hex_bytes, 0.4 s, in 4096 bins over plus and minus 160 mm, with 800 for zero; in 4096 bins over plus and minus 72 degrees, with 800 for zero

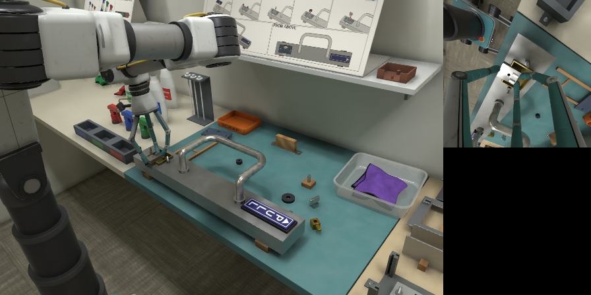R -251 590 955, 12 98 -13, 68 2 73, 35, tips 0 -49 199, 10 5 199, -11 5 200. Base. Camera 672, -4 52 85, 100 8 0

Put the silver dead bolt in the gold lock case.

80380682E8028417FCE1F800800800800800800800800800800800800
